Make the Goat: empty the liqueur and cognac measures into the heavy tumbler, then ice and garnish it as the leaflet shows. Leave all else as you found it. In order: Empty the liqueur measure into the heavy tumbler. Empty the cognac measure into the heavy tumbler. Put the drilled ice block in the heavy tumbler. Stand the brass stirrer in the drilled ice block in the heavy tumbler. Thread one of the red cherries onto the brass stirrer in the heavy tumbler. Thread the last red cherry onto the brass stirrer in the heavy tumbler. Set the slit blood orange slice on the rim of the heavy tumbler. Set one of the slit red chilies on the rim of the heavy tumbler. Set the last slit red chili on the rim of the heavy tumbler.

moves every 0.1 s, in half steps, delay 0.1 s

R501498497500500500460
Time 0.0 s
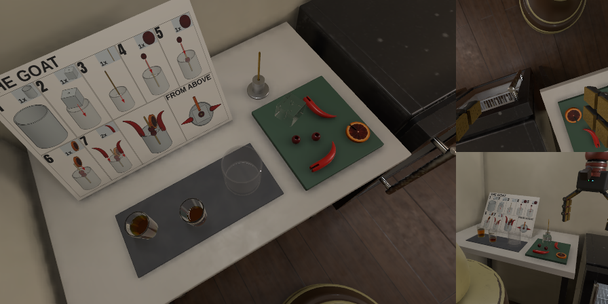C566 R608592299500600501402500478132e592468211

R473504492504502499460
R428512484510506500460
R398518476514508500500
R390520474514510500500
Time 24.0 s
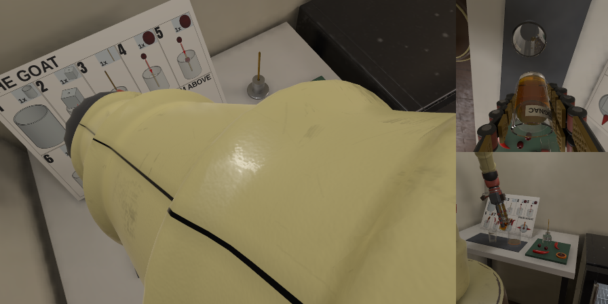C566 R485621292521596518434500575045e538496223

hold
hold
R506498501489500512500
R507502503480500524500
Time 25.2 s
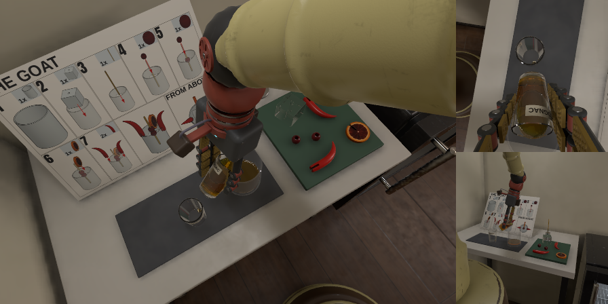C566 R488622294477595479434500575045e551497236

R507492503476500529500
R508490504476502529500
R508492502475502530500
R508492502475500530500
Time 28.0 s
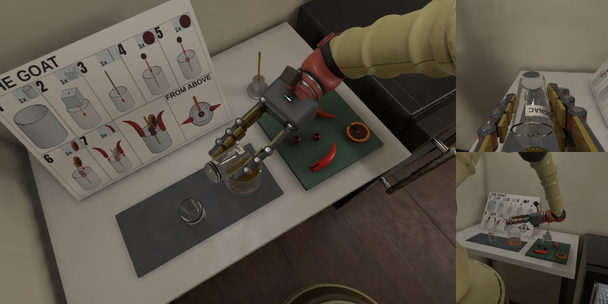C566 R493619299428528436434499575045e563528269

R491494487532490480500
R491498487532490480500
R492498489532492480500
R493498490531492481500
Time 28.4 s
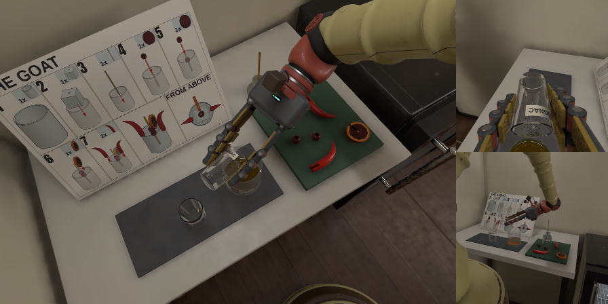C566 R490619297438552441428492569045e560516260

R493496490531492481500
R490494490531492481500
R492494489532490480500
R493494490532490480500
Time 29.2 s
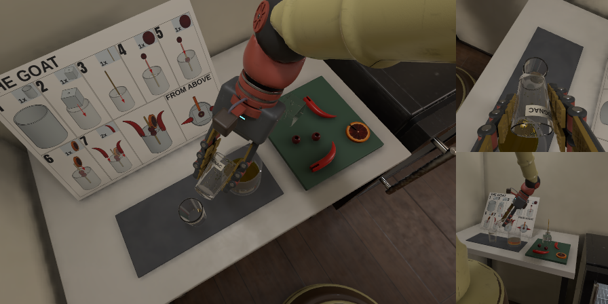C566 R486619293464588469417485554045e554498240

R493492490532490480500
R490492490532490480500
R488488489532492483500
R484486487531492481500
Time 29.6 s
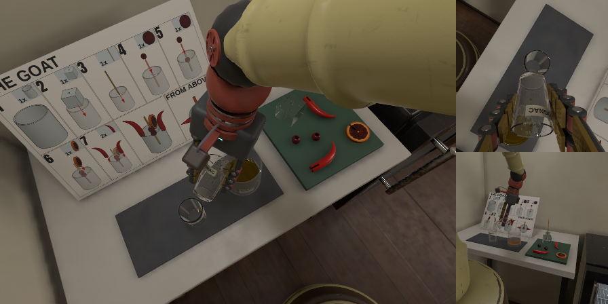C566 R484618291478597489412485545045e552493229

R477476484531492481500
R464468479531492481500
R445474470531492481500
R430486463532490480500
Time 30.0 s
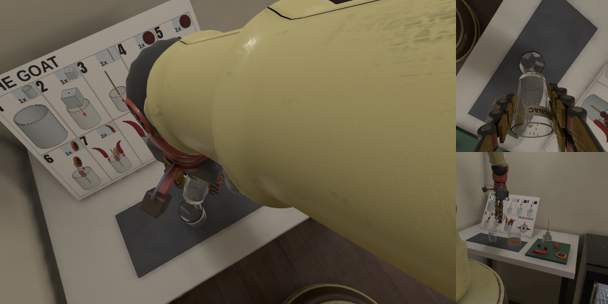C566 R475614287492599511408488537045e547489219

R422506462532490480500
R421524460531492481500
R428542463531492481500
R433552466532490483500
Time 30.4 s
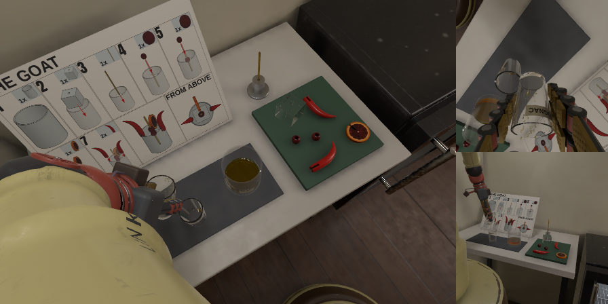C566 R458618279505594534404495529045e532496213

R442564470532490483500
R451572471530492484500
R465576478525494487500
R478574486518494490500
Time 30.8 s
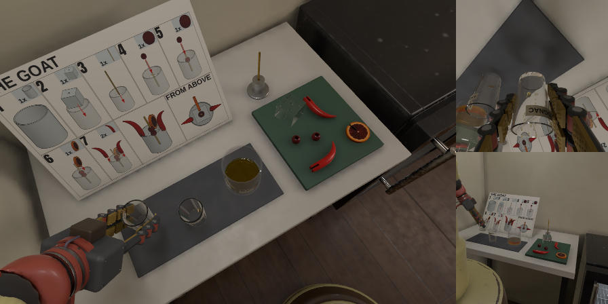C566 R446634273514583553403501523045e515511208

R493554493508496494500
R503532498
R506512498501500502500
hold
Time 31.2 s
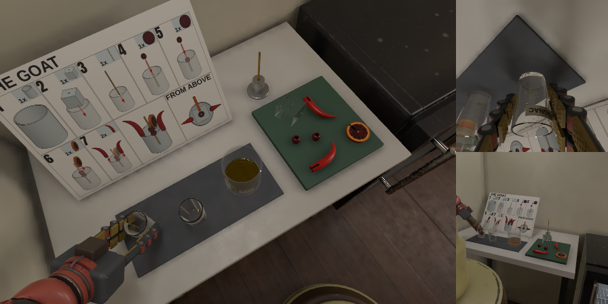C566 R445642273515581557402503522045e511517208

hold
hold
R502498499499500498521
hold
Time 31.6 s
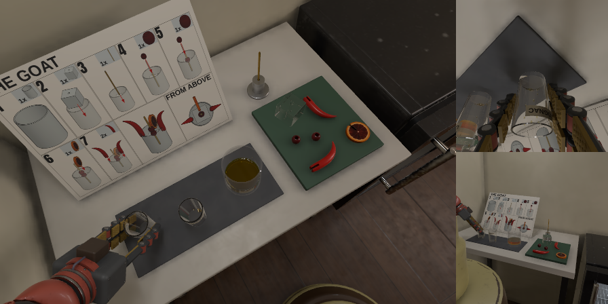C566 R445642272515581557402503522045e511518208

hold
hold
R504498499
hold
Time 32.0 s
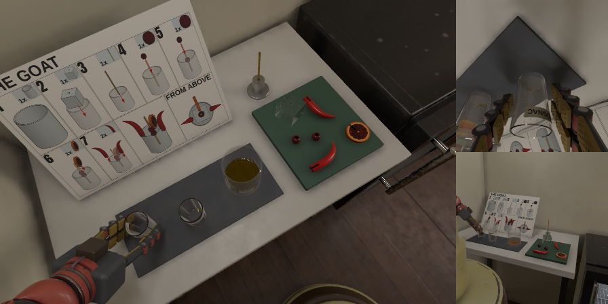C566 R445642272515581557402503522062e510518208

hold
hold
hold
hold
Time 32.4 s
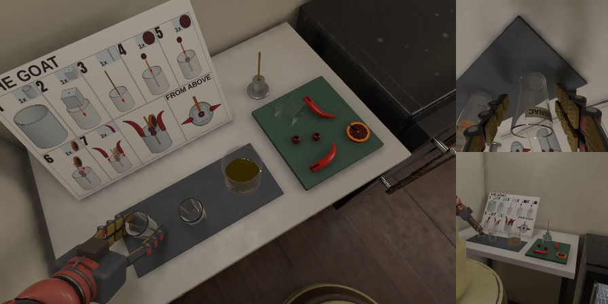C566 R445642273515581557402503522067e511518208

R498458487
R497418475
R505398479498496501503
R525408497494490499500
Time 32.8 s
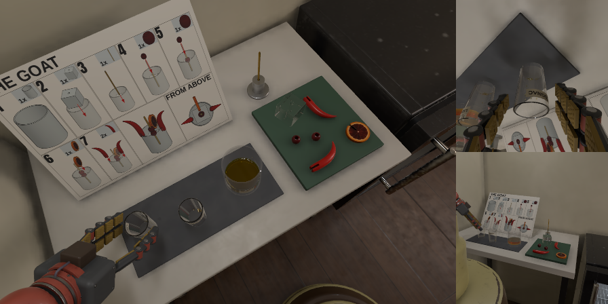C566 R444632269515581557402503521067e513513206

R546426531488484496500
R563444556484478494500
R574458568482476495500
R576464567483474497500
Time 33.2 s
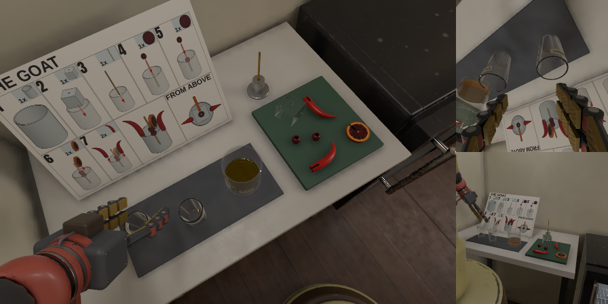C566 R457618279508586550400507504069e529497209

R577470566485474496500
R579476564484474494500
R578484567484474494500
R580490569484474494500
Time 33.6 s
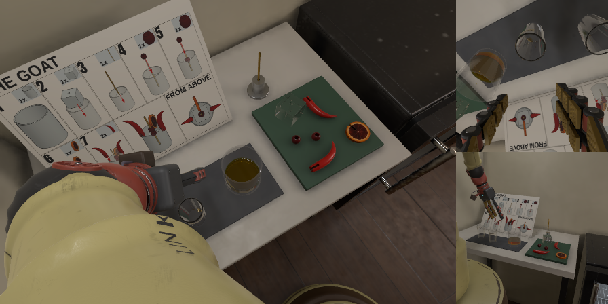C566 R473613294502592540402510483069e541489216

R580494569485474496500
R580496569485474496500
R581496568484474494500
R581498568484474494500
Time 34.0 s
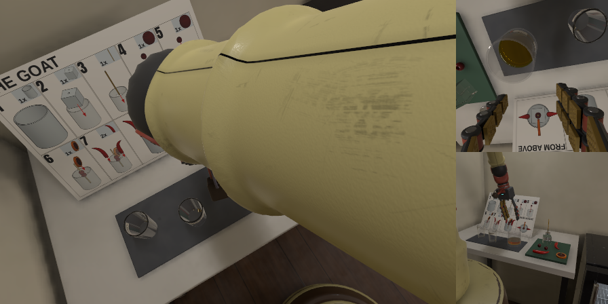C566 R490613309498596529408509463069e549487225

R581502568485474496500
R580506566485474496500
R578512567484474494500
R578518567485474493500
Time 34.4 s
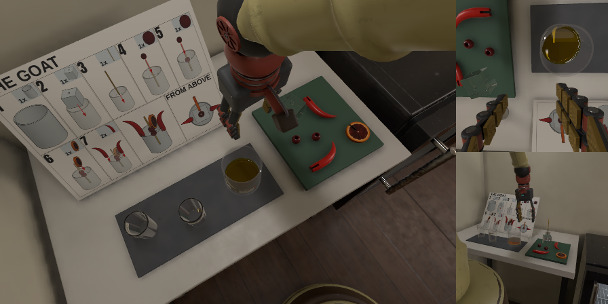C566 R507615325497599516417506445069e554490237

R577528566487474495500
R575534562485474496500
R575538562485474496500
R570536559487476495500
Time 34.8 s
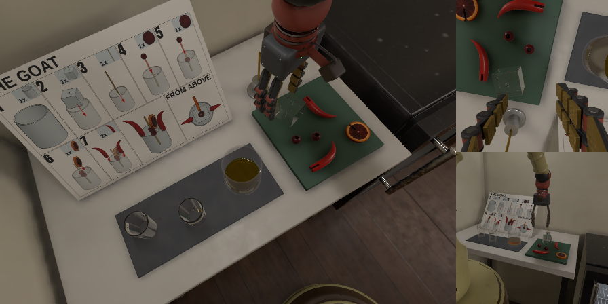C566 R522623339499600503430501429069e558499253

R544522535493484497500
R516504509
R501492494502500499500
hold
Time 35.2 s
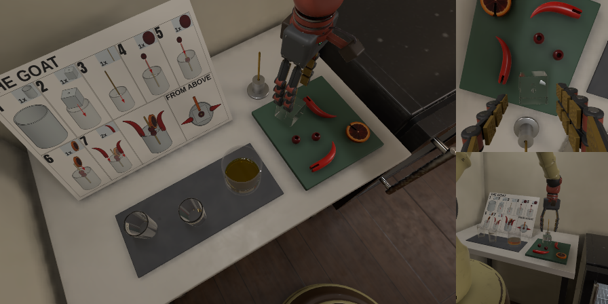C566 R528626344500600500435500424069e559503258

hold
hold
hold
hold
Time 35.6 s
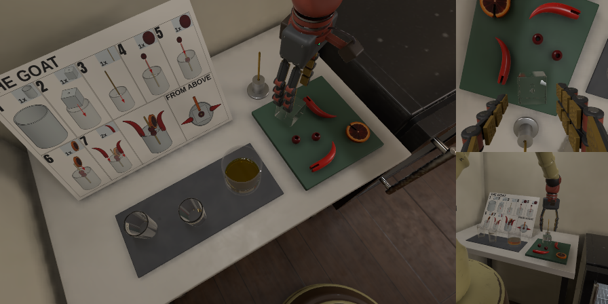C566 R528626344500600500435500424069e559504258

R502496499
hold
hold
Re500518500
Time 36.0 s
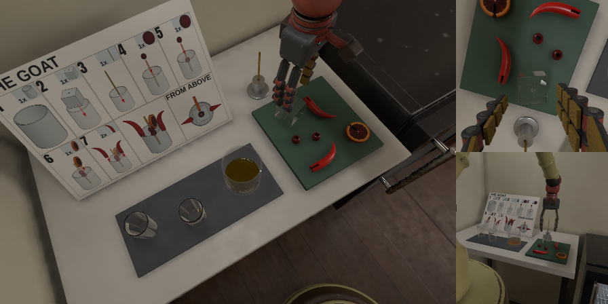C566 R528626344500600500435500424069e559504258

hold
R505508497500502500500
R505528497500504500500
R504542495500504500500
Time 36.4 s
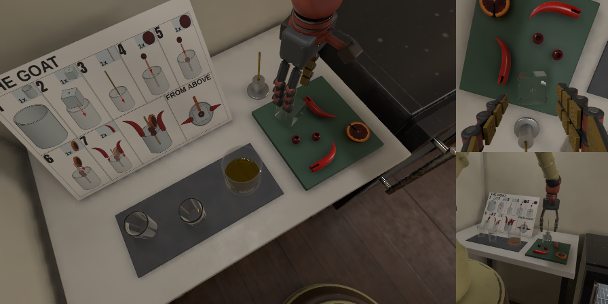C566 R528629344500600500434500425069e559506259

R502544496
R502530499
hold
hold
